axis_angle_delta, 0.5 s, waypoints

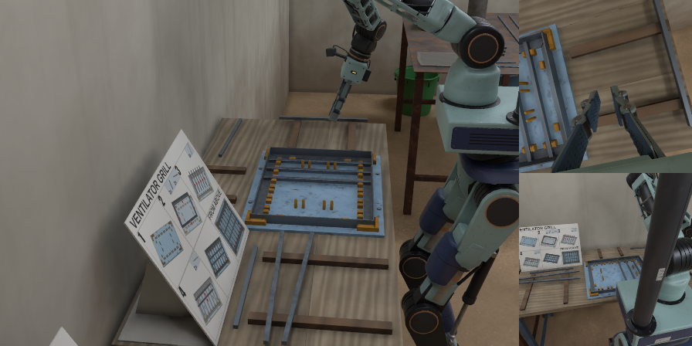R 374 -256 96, 34 0 -94, 0 -100 0, 23. Base. Camera 334 1696 860, 12 -89 -45, -99 -13 -2

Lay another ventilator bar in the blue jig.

position: -3.6 -15.7 1.4; rotation: -0.72 -0.43 0.55 0.4
base: 0.0 0.0 0.0
